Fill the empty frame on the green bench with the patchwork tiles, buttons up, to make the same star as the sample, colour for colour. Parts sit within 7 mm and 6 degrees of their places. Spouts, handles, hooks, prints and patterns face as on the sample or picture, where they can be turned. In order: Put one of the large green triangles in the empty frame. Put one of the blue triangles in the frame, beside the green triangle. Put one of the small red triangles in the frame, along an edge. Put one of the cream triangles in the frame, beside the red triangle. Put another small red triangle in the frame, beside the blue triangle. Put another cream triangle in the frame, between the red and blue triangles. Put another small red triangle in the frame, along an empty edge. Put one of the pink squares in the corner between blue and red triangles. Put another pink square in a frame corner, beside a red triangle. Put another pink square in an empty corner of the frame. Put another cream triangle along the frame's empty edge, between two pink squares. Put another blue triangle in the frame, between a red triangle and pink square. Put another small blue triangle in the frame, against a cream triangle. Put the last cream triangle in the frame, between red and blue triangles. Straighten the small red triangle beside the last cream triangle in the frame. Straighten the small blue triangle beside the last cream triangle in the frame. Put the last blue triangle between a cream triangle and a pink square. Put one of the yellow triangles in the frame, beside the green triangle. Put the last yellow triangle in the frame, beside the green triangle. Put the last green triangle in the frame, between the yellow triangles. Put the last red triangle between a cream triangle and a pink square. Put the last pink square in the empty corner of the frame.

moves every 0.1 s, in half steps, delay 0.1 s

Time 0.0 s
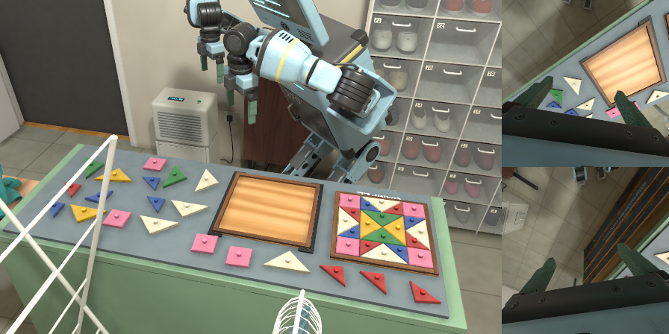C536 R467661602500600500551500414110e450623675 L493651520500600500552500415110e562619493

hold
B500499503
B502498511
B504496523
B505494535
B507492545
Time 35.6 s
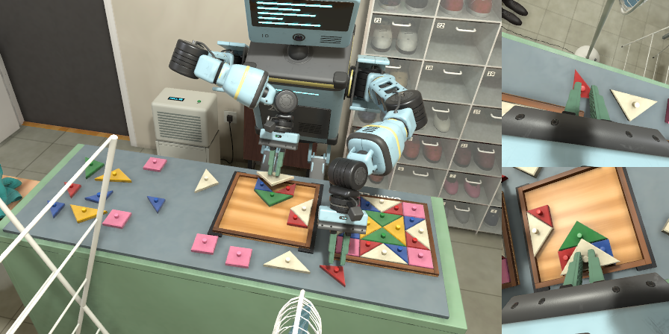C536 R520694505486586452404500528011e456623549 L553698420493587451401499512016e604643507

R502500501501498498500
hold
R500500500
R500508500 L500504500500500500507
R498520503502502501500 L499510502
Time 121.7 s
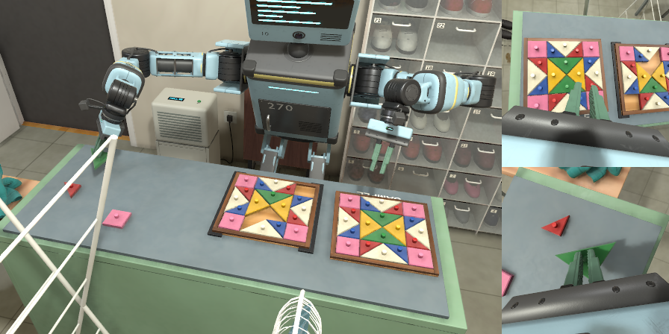C536 R386691523455587479460501592010e399652608 L584670476474583450411499546016e667641537

R620502449500474500500e513480444
R619500450500476500500
R622500450500476500500
R622500450500474500500
R621500452501474498500e529482429
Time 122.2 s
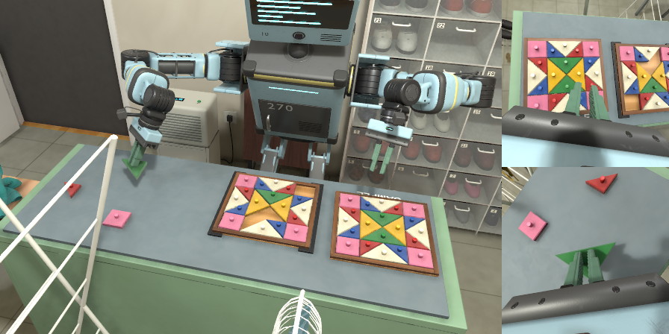C536 R418691509460586470440500580010e404649591 L584670476474583450411499546016e667641537

R621502452501474498500
R619500450498476499500
R620500449498476499500
R619500450500474500500e554490423
R621500452500474500500e559488427
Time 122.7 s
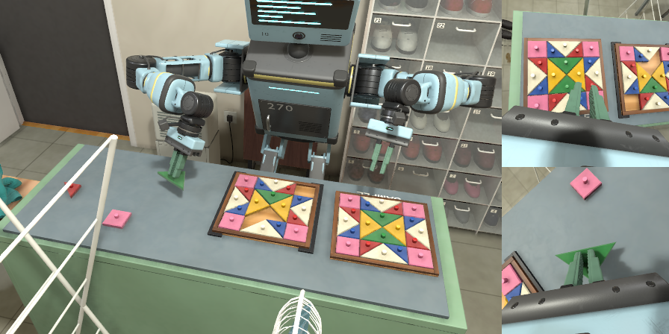C536 R451691496468587461423500564010e416645570 L584670476474583450411499546016e667641537

R621500452500476500500e565490429
R621500452500476500500e568490434
R621502452500474500500
R619502450498474499500
R618508452498474499500
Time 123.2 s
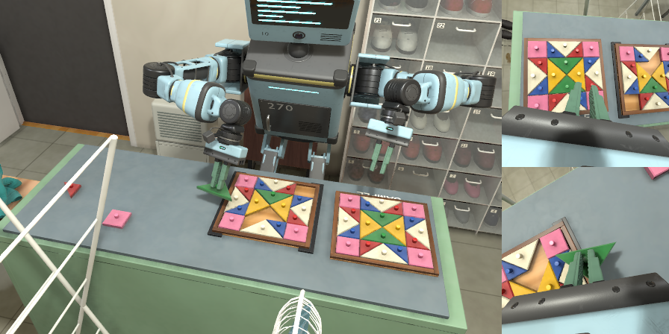C536 R483691482478587455410500544010e436644551 L584670476474583450411499546016e667641537

R614510454500476500500
R606512458500478500500
R586512468498482499500e568502471
R557508478498488499500e542504482
R530504488e525504491
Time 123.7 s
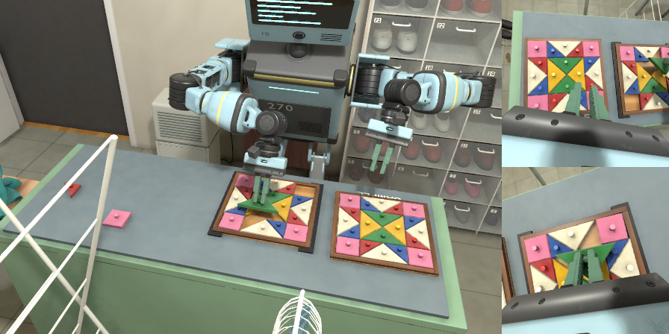C536 R510694472487587452403500526010e455646542 L584670476474583450411499546016e667641537

R509500495500498500500
R500502500
hold
R500500500498500499500
hold
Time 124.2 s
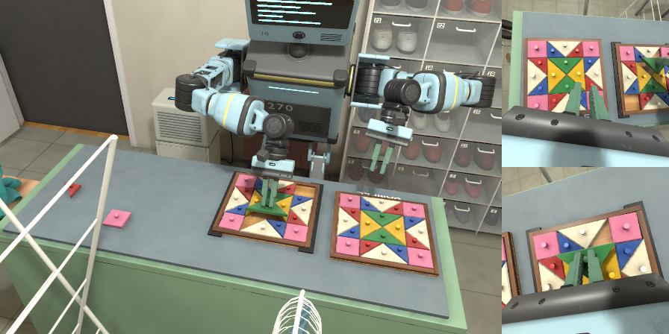C536 R513694471488587452403500524010e456646541 L584670476474583450411499546016e667641537

hold
R499514502
R498526503503498500500
R498532503
R499528502500500500500
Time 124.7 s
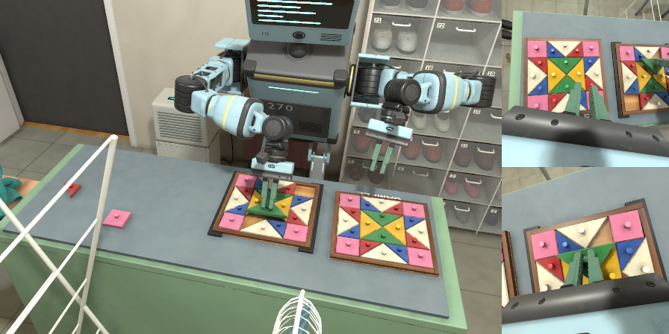C536 R512698471489587452403501524010e455649541 L584670476474583450411499546016e667641537

R502524501
R500516500
R500508500
hold
hold
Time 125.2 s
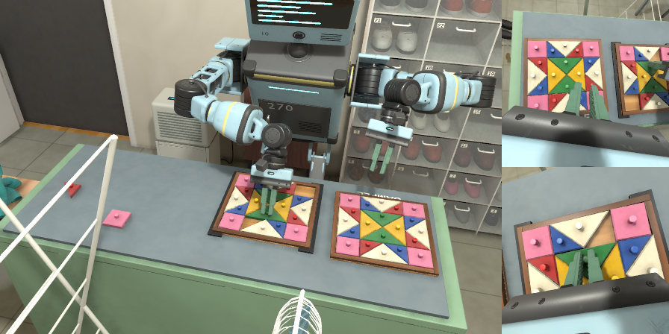C536 R512702471489587452403501524010e455650541 L584670476474583450411499546016e667641537

R500502500500500500506
hold
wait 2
R500498500
R500496500
R500486500
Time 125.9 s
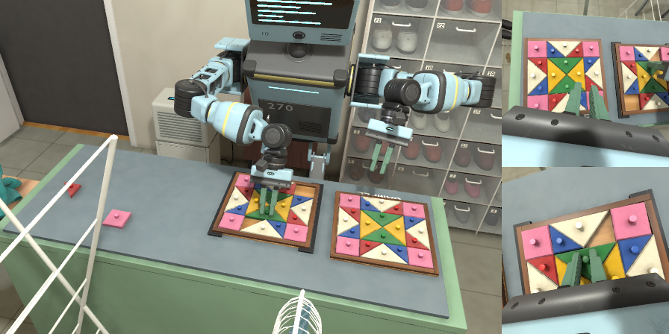C536 R512703471489587452403501524016e455650541 L584670476474583450411499546016e667641537

R500474500
R494464501
R486460502
R465462506
R437472512
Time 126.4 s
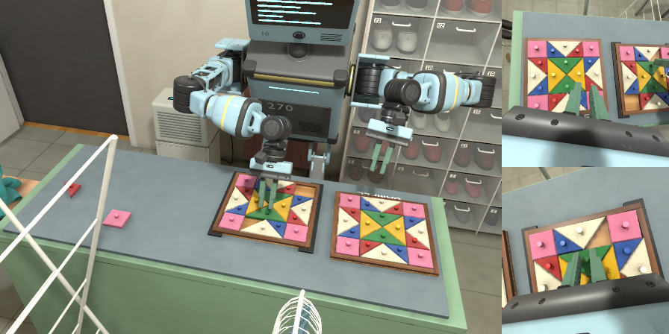C536 R510694471489587452403501524016e452646543 L584670476474583450411499546016e667641537

R408484518500502500500
R387492522e413494547
R378498524e408498558
R375500525e410504564
R373502524502502501500e420508565
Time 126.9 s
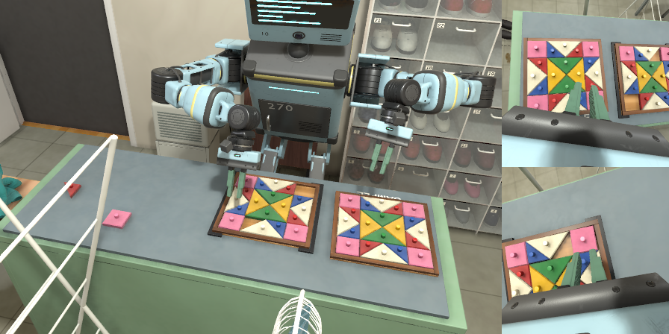C536 R483691477489587452403501525016e429646556 L584670476474583450411499546016e667641537

R376500523e428508568
R375500525e432512572
R374502526500502500500e438512574
R375500525
R373500524500502500500
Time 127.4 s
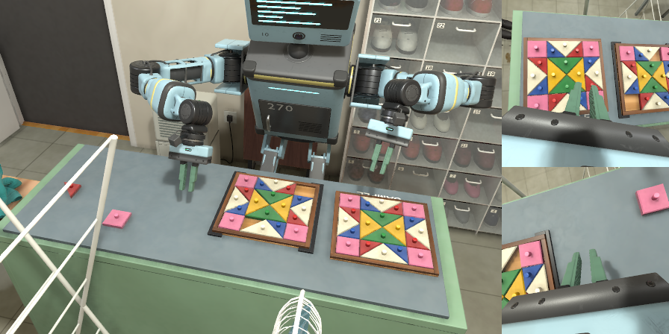C536 R449691484488587452403501526016e411648576 L584670476473583450411499546016e667641537

R373502524502502501500
R373500524502502501500
R375500525e472508556
R375500525500502500500e478506551
R375500525e481508544
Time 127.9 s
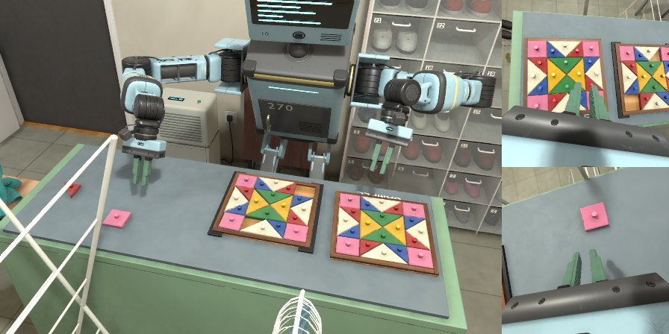C536 R416691490487587452404501527016e403652592 L584670476474583450411499546016e667640537

R375504525500502500500e486510535
R374508526e489508527
R374514526500502500500e493508522
R380522524502502501500e497510510
R390526521e500510503
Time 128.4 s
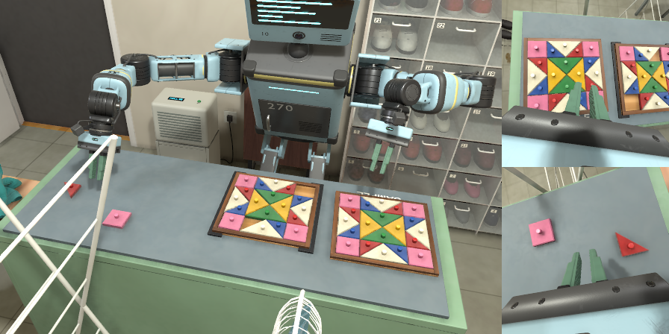C536 R382693497487587453404501529016e401654599 L584670476474583450411499546016e667641537

R414524517499502502500
R441518510499502502500
R470512507
R489504501
hold
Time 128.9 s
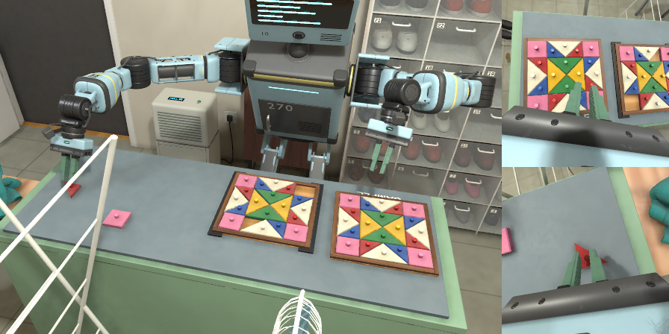C536 R365698500486587453404501529016e401656598 L584670476474583450411499546016e667641537

hold
hold
R501508498500500500507
R504516495
R504520495
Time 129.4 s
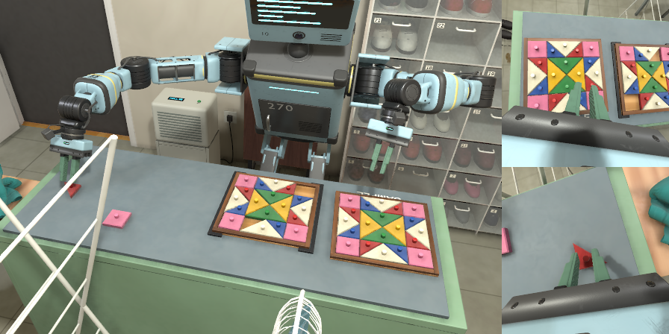C536 R365700500486587453404501529023e401657598 L584670476474583450411499546016e667641537

R501518498
R499514502
R499510502
hold
hold
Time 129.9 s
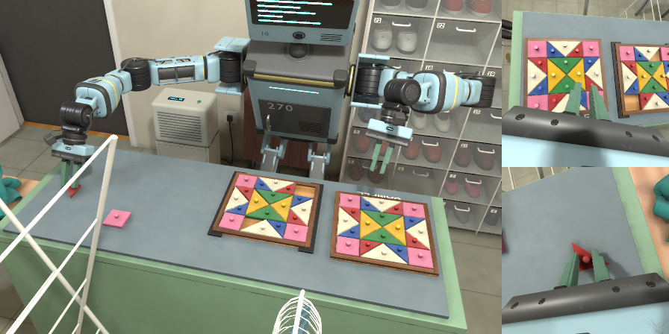C536 R366703500486587453404501530023e401658597 L584670476474583450411499546016e667641537

hold
R500500500501500498484
hold
hold
hold
R500500500
